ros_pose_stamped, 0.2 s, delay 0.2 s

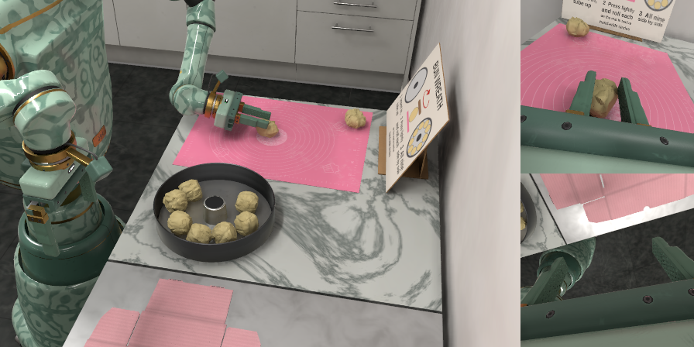R 342 -419 307, 0 0 -100, 0 -100 0, 110. L 467 273 48, 97 9 -21, 9 -100 0, 30. Base. Camera 794 -999 964, -20 74 -64, 97 26 0
right_pose: {position: {x: 0.3424, y: -0.4185, z: 0.3075}, orientation: {x: -1.000, y: 0.000, z: -0.002, w: 0.002}}
right_gripper: {position: 0.1100}
left_pose: {position: {x: 0.4675, y: 0.2726, z: 0.0479}, orientation: {x: -0.777, y: -0.037, z: -0.627, w: 0.029}}
left_gripper: {position: 0.0300}
base: {forward: 0.0000, left: 0.0000, turn_left: 0.000}

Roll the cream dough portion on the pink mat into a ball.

right_pose: {position: {x: 0.3421, y: -0.4180, z: 0.3079}, orientation: {x: -1.000, y: 0.000, z: -0.002, w: 0.002}}
left_pose: {position: {x: 0.5243, y: 0.3152, z: 0.0431}, orientation: {x: -0.778, y: -0.037, z: -0.626, w: 0.029}}
base: {forward: 0.0001, left: -0.0001, turn_left: 0.000}
